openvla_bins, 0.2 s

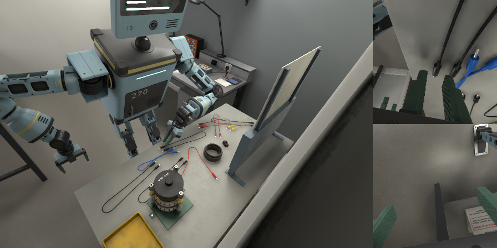R -613 226 948, -8 73 67, 72 -43 55, 110. L -123 106 1032, -54 79 29, 54 59 -61, 22. Base. Camera 1563, 9 -75 -66

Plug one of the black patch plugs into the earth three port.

128 128 128 128 128 128 255 128 127 127 128 128 128 51 128 128 128
